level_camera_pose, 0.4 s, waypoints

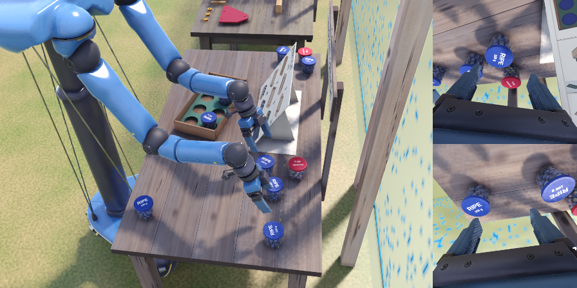R 88 1155 886, 42 91 -5, 13 0 99, 87. L 88 1154 1151, 34 91 -24, 59 0 81, 85. Base. Camera 1304, -5 71 70, 100 7 0
R522789472542591495513500599087 L522789538534591476559500581085 B500500500

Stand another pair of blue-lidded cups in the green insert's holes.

R527797454542591494513500599089 L526796530533591473563500578090 B499499500
